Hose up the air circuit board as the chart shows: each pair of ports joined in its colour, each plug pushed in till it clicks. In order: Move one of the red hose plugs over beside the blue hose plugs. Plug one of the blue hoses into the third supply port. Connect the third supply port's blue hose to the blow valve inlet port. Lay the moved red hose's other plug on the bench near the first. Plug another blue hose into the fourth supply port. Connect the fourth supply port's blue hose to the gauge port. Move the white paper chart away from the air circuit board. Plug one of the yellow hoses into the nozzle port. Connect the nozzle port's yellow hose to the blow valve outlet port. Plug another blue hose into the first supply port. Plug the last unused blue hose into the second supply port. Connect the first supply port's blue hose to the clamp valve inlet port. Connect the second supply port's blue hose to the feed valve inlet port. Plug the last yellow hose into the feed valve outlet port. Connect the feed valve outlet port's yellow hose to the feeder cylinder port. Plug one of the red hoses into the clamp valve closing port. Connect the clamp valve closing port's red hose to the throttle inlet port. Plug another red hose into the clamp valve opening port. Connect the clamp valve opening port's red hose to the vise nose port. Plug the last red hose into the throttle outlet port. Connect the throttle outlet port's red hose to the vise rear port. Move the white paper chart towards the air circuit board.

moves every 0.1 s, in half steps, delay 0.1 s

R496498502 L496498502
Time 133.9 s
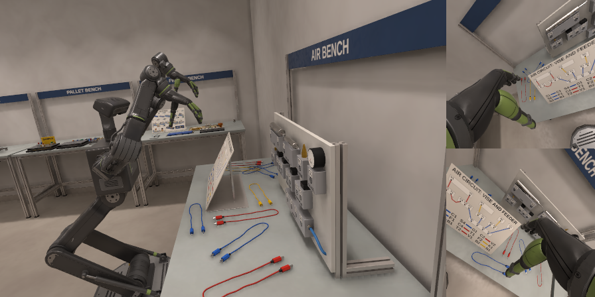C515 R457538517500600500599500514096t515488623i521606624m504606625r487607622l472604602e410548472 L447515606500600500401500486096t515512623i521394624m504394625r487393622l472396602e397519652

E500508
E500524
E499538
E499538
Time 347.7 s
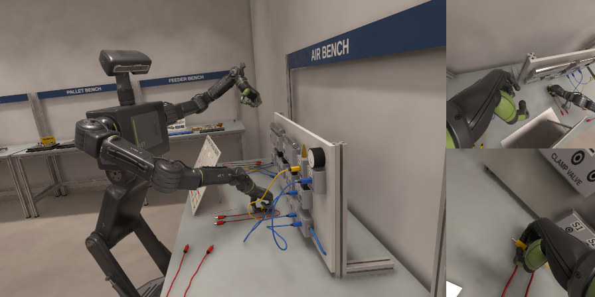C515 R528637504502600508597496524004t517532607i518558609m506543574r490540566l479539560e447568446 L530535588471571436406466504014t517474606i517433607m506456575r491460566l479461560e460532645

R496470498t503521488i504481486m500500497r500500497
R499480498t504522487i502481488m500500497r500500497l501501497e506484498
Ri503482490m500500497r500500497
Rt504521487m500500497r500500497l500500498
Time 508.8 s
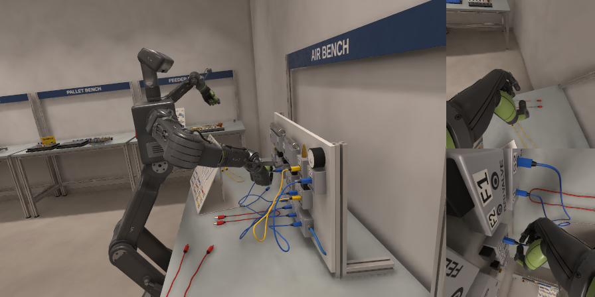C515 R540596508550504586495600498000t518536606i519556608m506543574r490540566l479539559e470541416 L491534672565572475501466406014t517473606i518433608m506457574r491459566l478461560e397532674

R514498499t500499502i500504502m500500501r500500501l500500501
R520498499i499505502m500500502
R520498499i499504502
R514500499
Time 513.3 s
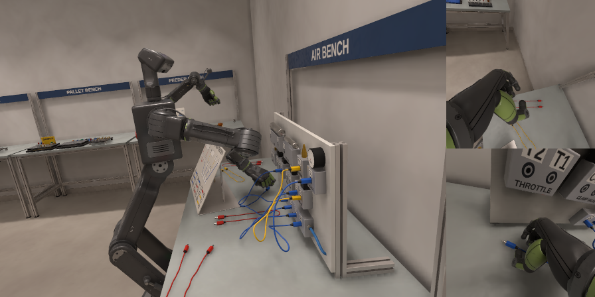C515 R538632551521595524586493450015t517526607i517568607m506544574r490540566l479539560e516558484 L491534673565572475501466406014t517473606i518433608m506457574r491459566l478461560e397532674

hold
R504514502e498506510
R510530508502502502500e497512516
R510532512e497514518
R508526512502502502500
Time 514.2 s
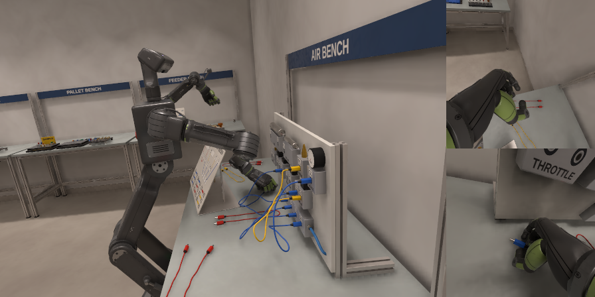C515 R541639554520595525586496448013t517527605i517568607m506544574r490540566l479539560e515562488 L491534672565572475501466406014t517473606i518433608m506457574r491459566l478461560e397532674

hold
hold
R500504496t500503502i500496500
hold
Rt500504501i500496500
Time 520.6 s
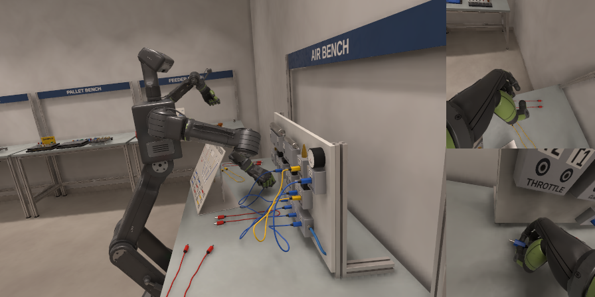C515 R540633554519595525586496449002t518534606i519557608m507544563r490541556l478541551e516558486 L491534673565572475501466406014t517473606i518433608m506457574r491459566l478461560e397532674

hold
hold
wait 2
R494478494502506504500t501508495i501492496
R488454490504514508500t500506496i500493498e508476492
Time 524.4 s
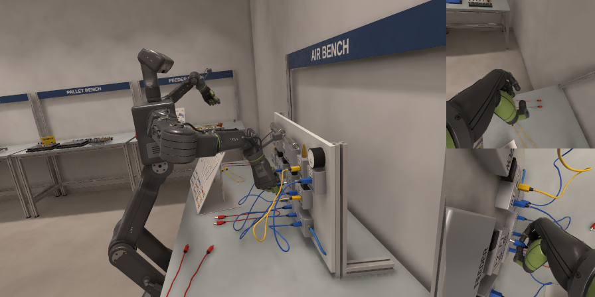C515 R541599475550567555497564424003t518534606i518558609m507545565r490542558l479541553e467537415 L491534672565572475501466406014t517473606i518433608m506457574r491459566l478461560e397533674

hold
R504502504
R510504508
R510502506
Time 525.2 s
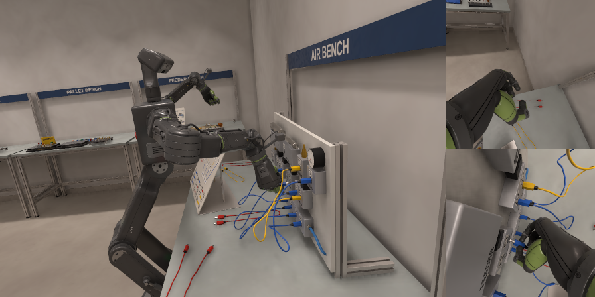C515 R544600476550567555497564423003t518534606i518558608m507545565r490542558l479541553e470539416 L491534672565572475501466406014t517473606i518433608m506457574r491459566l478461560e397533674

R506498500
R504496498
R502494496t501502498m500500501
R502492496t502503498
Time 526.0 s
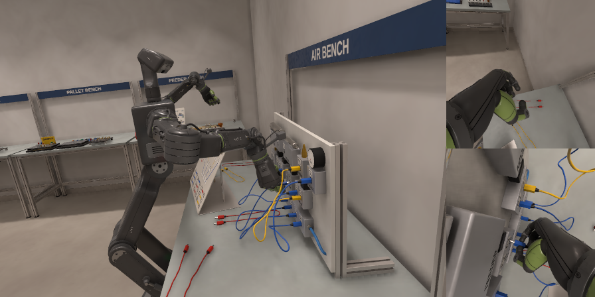C515 R545598475550567555497564424003t518534606i518558609m507545564r490543557l478541552e470538416 L491534672565572475501466406014t517473606i518433608m506457574r491459566l478461560e397533674

Rm500500499
hold
Rr500500499
Rt502508495i502490495
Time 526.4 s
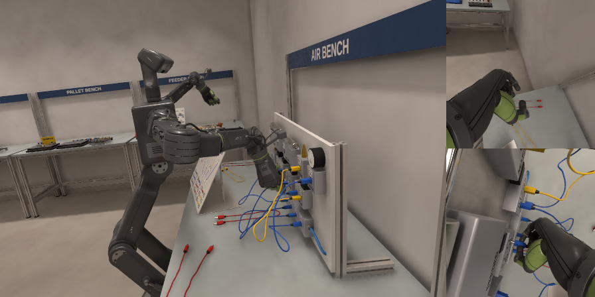C515 R545598475550567555497564424003t517534606i518558609m507545563r490543556l478542551e469538416 L491534672565572475501466406014t517473606i518433608m506457574r491459566l478461560e397533674

R502496496t503515491i504484490m500500501r500500501l501500501
R504494496t504521486i505479485r500500501
R506494496
R512496496t504523485i505479487m500500499r500500499
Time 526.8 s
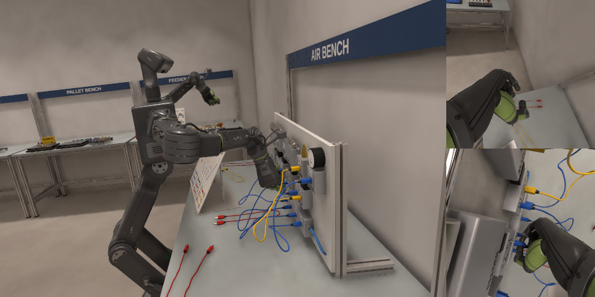C515 R545598475550567555497564424002t518534606i519556608m507545564r490543557l479542552e470538416 L491534672565572475501466406014t517473606i518433608m506457574r491459566l478461560e397533674

R514496495t504523484l500500499
R516494495
R518494497
R518496497
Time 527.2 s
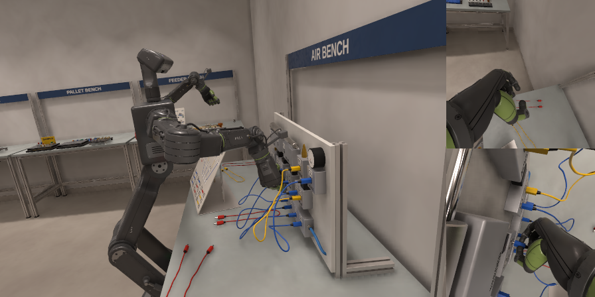C515 R546598474550567555497564423001t517534607i518556608m507545563r490543556l478542551e471539416 L491534672565572475501466406014t517473606i518433608m506457574r491459566l478461560e397533674

hold
R516496497e506496502
Re506494502
hold
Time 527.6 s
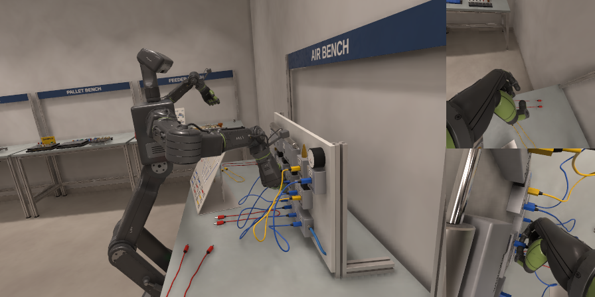C515 R547598474550567555497564423001t517534607i518557608m507545563r490543556l478542551e471538417 L491534672565572475501466406014t517473606i518433608m506457574r491459566l478461560e397532674

hold
hold
R506498500t504518488i503484490
R502498500t501507496i501494497
R488500500t500499500i500501500
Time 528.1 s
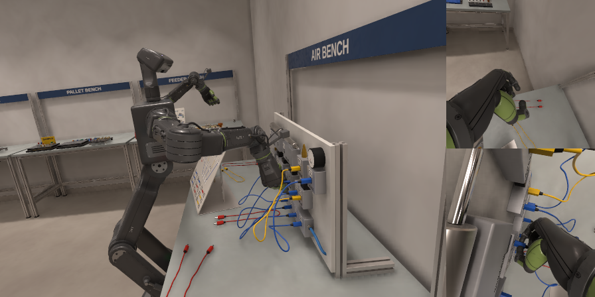C515 R547598474550567555497564423001t517534607i519557609m507545563r490543556l478542551e471538416 L491534672565572475501466406014t517473606i518433608m506457574r491459566l478461560e397532674

R476500503t500496500i499503500
R464502503t499494501i499504499
R464502503t499492500i499508499m500499505r500500503l500499504
R478500501t500496499m500498507r500499504l500499503
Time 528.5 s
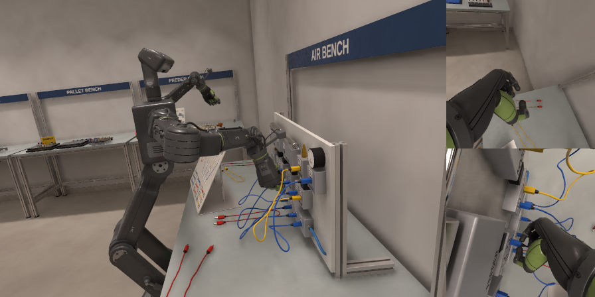C515 R543598475550567555497564423008t517529608i518561608m507544563r490543556l478542551e468537415 L492534672565572475501466406014t517473606i518433608m506457574r491459566l478461560e397532674

Rt501500499i500504500m500498508r500498507l501498506
Rm500500506r500499504l500500503
Ri500499500m499501504r499501503l500500503
R500498500t500501500m499501503r500500502l500500502
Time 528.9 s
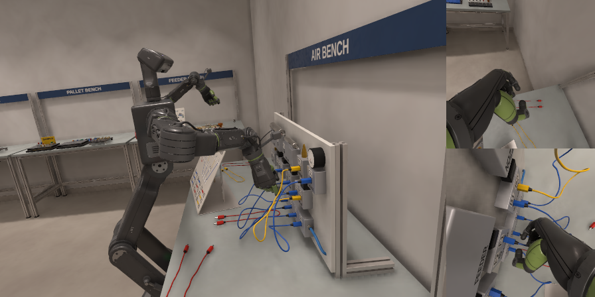C515 R541598475550567555497564424012t517528607i518566608m507542571r490541562l479540556e467537415 L491534672565572475501466406014t517473606i518433608m506457574r491459566l478461560e397532674

Rr500500502
Rt500505500i501495500r500498503l501499502
Rr500499502
Ri500495500
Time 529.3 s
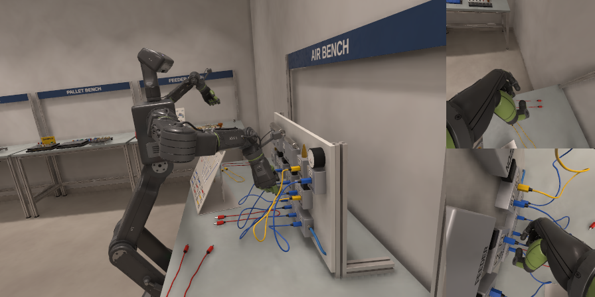C515 R541598475550567555497564424006t517531607i518562608m506543574r490540566l479539559e467537415 L491534672565572475501466406014t517473606i518433608m506457574r491459566l478461560e397532674

Ri500495500
Rt500501500
Rt500502500
Rt500503500
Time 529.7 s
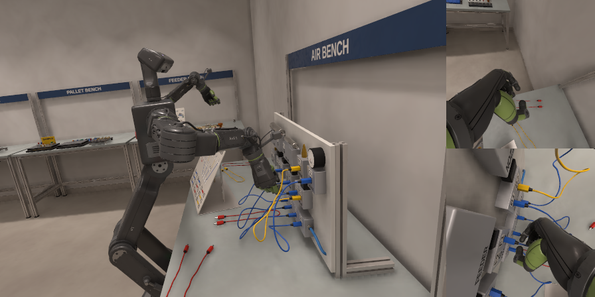C515 R541598475550567555497564424001t517535607i518558608m506543574r490540566l479539559e467537415 L491534672565572475501466406014t517473606i518433608m506457574r491459566l478461560e397532674

hold
Rt500503498i501495498m500500499r500500499
Rt500502500i500499500m500500501r499500500
R502498500t500503497i501495497m500500499r500500499l500500499
R508498500t500500501i500501500m500501501r500500501l500500501
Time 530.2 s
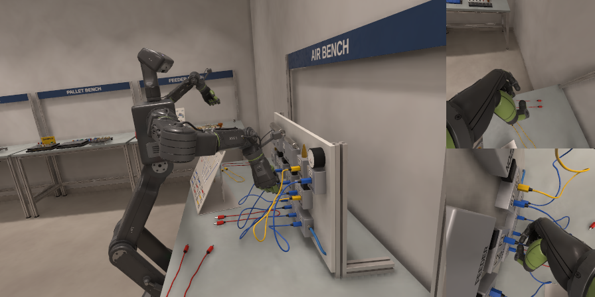C515 R541598475550567555497564424000t518538606i519556608m506543574r490540566l479539559e467537415 L491534672565572475501466406014t517473606i518433608m506457574r491459566l478461560e397532674

R514498499
R518498499i499502501l500500501
R516500499
R514498499
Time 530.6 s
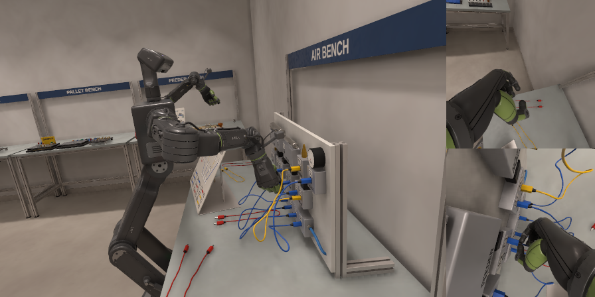C515 R543598475550567555497564424000t516537606i519557607m506544574r490540566l479539560e469537416 L491534672565572475501466406014t517473606i518433608m506457574r491459566l478461560e397532674

R516498499500500498500i500501501
Rt502499501
R508498500
R496498498
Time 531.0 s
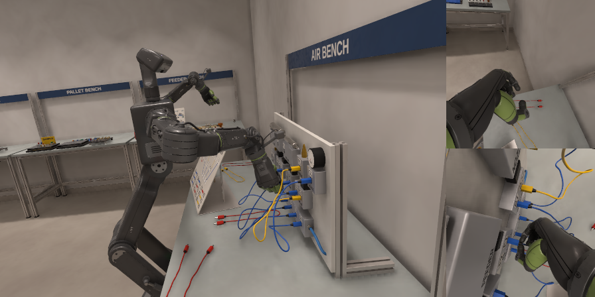C515 R543598475551567554497564423000t516538606i519557608m506544574r490540566l479539560e469537416 L490534672565571475501466406014t517473606i518433608m506457574r491459566l478461560e397532674

R490500498t503499501i500500501
hold
R494500500t500501500i500499500
hold
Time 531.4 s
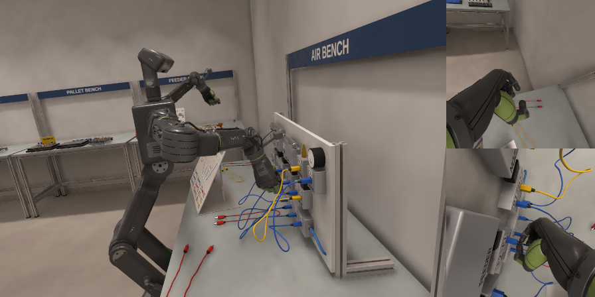C515 R542598475551567555497564424000t519537607i519558608m506544574r490540566l479539560e468537415 L491534672565572475501466406014t517473606i518433608m506457574r491459566l478461560e397532674

Rt499501499
hold
E502500
E519500
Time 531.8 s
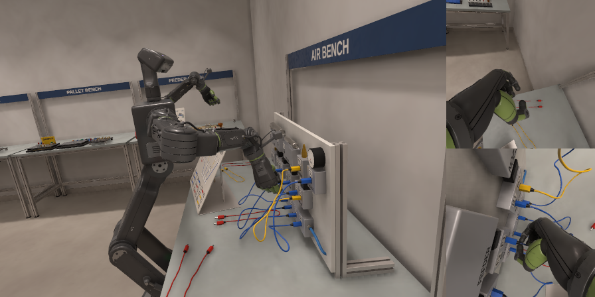C515 R542598475551567555497564423000t518537606i519557608m506544574r490540566l479539560e468537415 L491534672565572475501466406014t517473606i518433608m506457574r491459566l478461560e397532674

E548500
E582500
E607500
E614500
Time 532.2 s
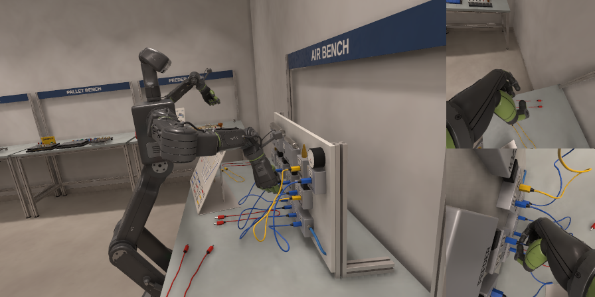C515 R542598475551567555497564423000t518537606i519557608m506544574r490540566l479539560e468537415 L491534672565572475501466406014t517473606i518433608m506457574r491459566l478461560e397532674

E602500
E572500
hold
hold
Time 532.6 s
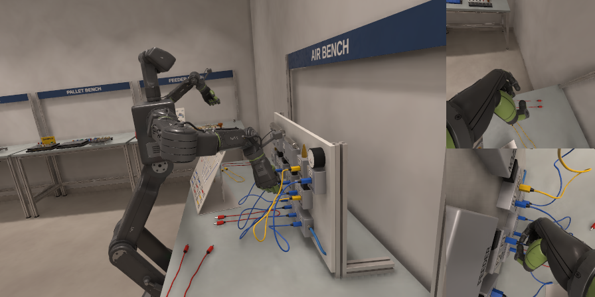C515 R542598475551567555497564423000t518537606i519557608m506544574r490540566l479539560e468537415 L491534672565572475501466406014t517473606i518433608m506457574r491459566l478461560e397532674

hold
hold
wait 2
R497496498t500498500i500501499
R485480497497496500500t499489500i498510499
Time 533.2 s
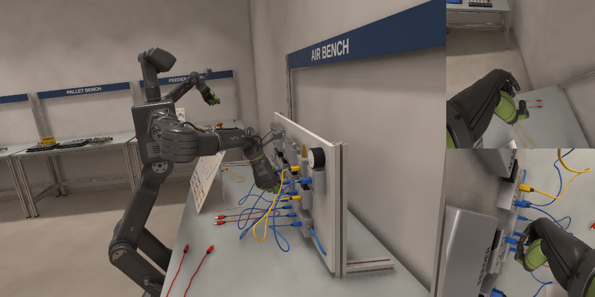C515 R542598475551567554497564423000t518537606i519557608m506544574r490540566l479539560e468537415 L491534672565572475501466406014t517473606i518433608m506457574r491459566l478461560e397532674

R472458497493492500500
R467428508486486502500i499508500
R470404521480478503500
R479392526479474502500
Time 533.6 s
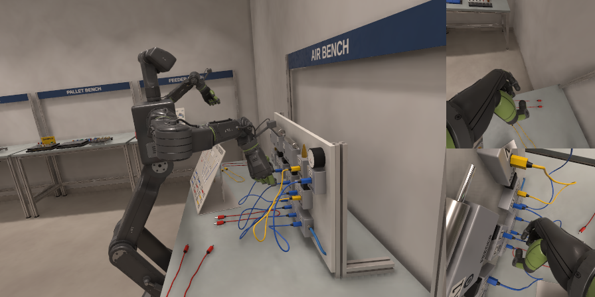C515 R535584476544573553505557418014t517527606i517567608m506544574r490540566l479539560e466535414 L491534672565572475501466406014t517473606i518433608m506457574r491459566l478461560e397532674

R487388525481470499500
R495386514485468497500
R501386498489468495500
R507390480494466491500
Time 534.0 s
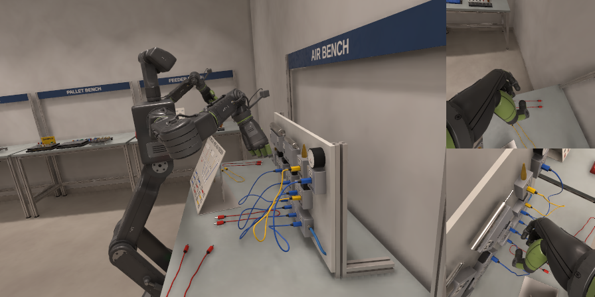C515 R533561479534578552525546415014t517527606i517567608m506544574r490540566l479539560e470533416 L491534672565572475501466406014t517473606i518433608m506457574r491459566l478461560e397532674

R511396461498466489500
R518406441502468487500
R524418429504470484500
R526440425504476481500
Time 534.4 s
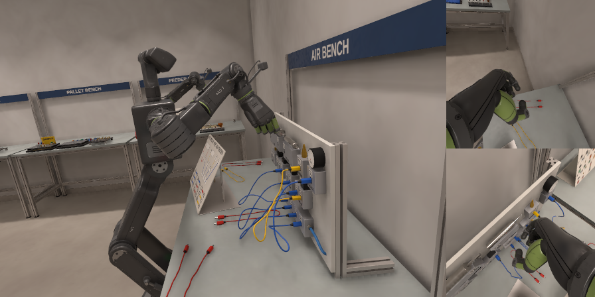C515 R537541468528575560548543424014t517527606i517567608m506544574r490540566l479539560e463531413 L491534672565572475501466406014t517473606i518433608m506457574r491459566l478461560e397532674

R527458431502480480500
R525476451498484482500
R518488471494490484500
R509494487495496489500
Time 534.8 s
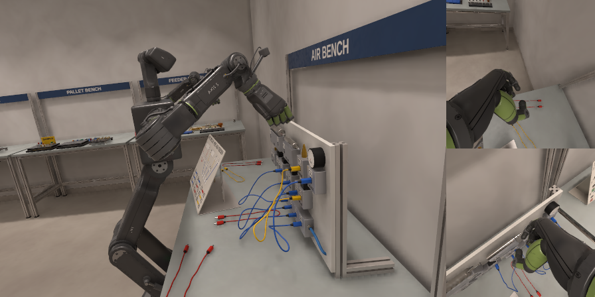C515 R542534457530571563562535430014t517527606i517567608m506544574r490540566l479539560e455531412 L491534672565572475501466406014t517473606i518433608m506457574r491459566l478461560e397532674

Re500504497
hold
hold
R500500500
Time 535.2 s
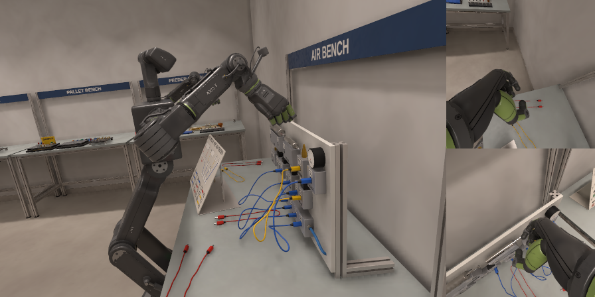C515 R543534457531571563563534430014t517527606i517567608m506544574r490540566l479539560e455532412 L491534672565572475501466406014t517473606i518433608m506457574r491459566l478461560e397532674

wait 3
R499500502
hold
R500498500
hold
hold
B500496495
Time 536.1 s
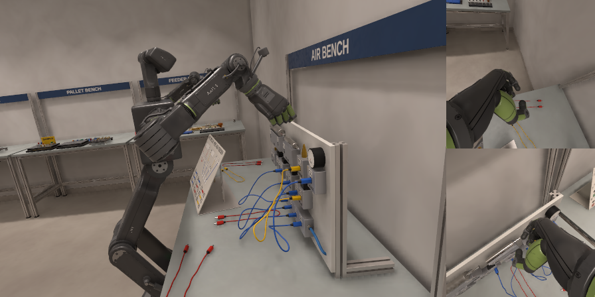C515 R543534457531571563563534430014t517527606i517567608m506544574r490540566l479539560e455532412 L491534672565572475501466406014t517473606i518433608m506457574r491459566l478461560e397532674

B499485482
B498471466
B498459452
B497453445
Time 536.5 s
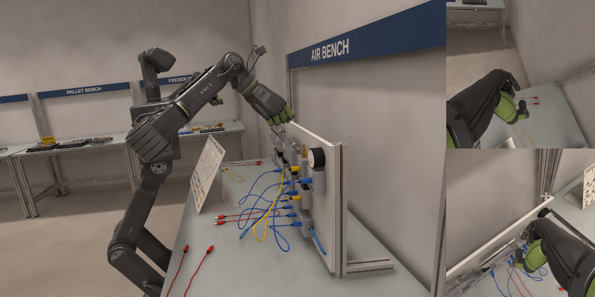C515 R538534443535572560558533426014t517527606i517567608m506544574r490540566l479539560e445532398 L501535661563571470494465406014t517473606i518433608m506457574r491459566l478461560e411532664

B497455447
B497463456
B498476471
R495490522
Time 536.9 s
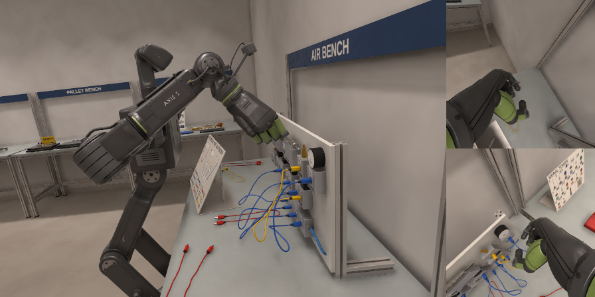C515 R525535404544571555547535419014t517527606i517567608m506544574r490540566l479539560e429532380 L521533625558572462481467408014t517473606i518433608m506457574r491459566l478461560e429533648

hold
hold
hold
R500504485502500501500
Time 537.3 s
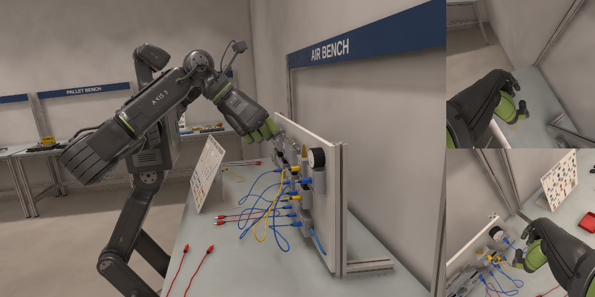C515 R524534407544572554547533418014t517527606i517567608m506544574r490540566l479539560e429532380 L521535628558571461480466408014t517473606i518433608m506457574r491459566l478461560e429533648

R499504487
hold
hold
hold
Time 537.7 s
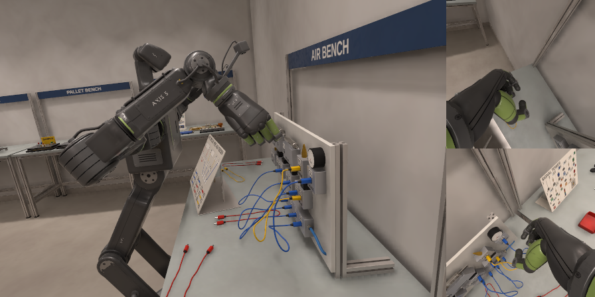C515 R524535404544571555546534418014t517527606i517567608m506544574r490540566l479539560e428532380 L521534625558572461480467408014t517473606i518433608m506457574r491459566l478461560e429532648

hold
L492514508500490504500t499503500i499498500
L486530512501480509500
L477558519500470515500
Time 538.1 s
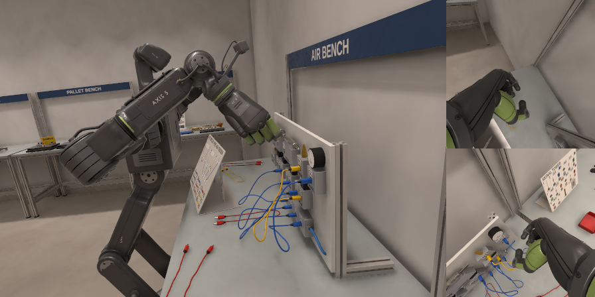C515 R524534405544571555546534418014t517527606i517567608m506544574r490540566l479539560e428532380 L520536627558573464485466407015t517475606i517432608m506457574r491459566l478461560e429533648

L467582527499464519500
L460592529499464519500
L459596526499466519500
L460596522499466519500
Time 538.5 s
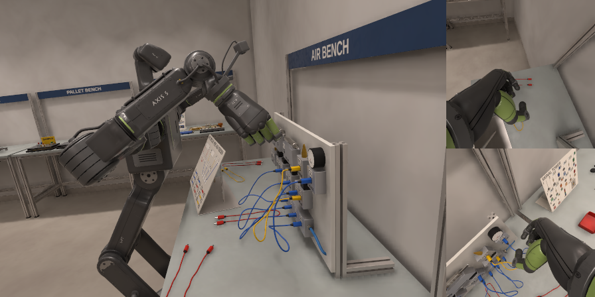C515 R524534405544571555546534418014t517527606i517567608m506544574r490540566l479539560e428532380 L513554633556580478513465407017t517476606i517431608m506457574r491459566l478461560e424534648

L462596519499466519500
L463596517499466519500
L464596518500466520500
L464598518500464522500
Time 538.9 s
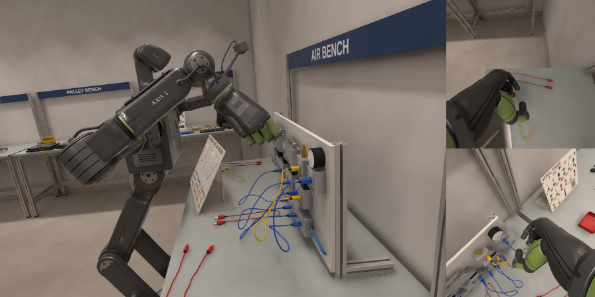C515 R524534405544571555546534418014t517527606i517567608m506544574r490540566l479539560e428532380 L505576638548587490541467415017t517476606i517431608m506457574r491459566l478461560e423534648

L465598516500462522500
L466598514501460522500
L468598515503458525500
L470596515501456529500
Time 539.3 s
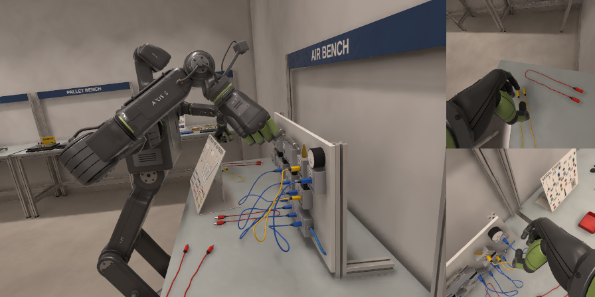C515 R524534405544571555546534418014t517527606i517567608m506544574r490540566l479539560e428532380 L497598641535594502568476431017t517476606i517431608m506457574r491459566l478461560e431535648

L473594517500454530500
L480588517500452530500e580520490
L487582516500454530500e582522485
L494568515500460526500e571526482
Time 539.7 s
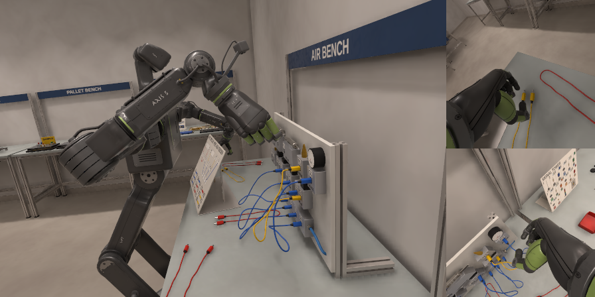C515 R524534405544571555546534418014t517527606i517567608m506544574r490540566l479539560e428531380 L492619645511599510591494459017t517476606i517431608m506457574r491459566l478461560e447539646

L495558511499468519500e560524482
L498542506497480512500e541518485
L501526503498490506500
L497516501
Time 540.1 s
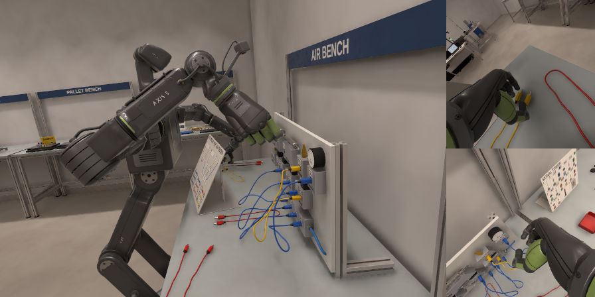C515 R524534405544571555546534418014t517527606i517567608m506544574r490540566l479539560e428532380 L491630647496600509597506478017t517476606i517431608m506457574r491459566l478461560e457544643

L497506501498498499500
hold
L498498499500500500500
hold
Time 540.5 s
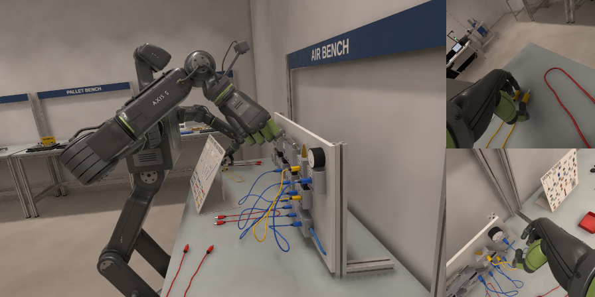C515 R524535405544571555546534418014t517527606i517567608m506544574r490540566l479539560e428532380 L491632647495600508598506480017t517476606i517431608m506457574r491459566l478461560e457544643

hold
hold
L497510512499500497500
L493520521500498496500
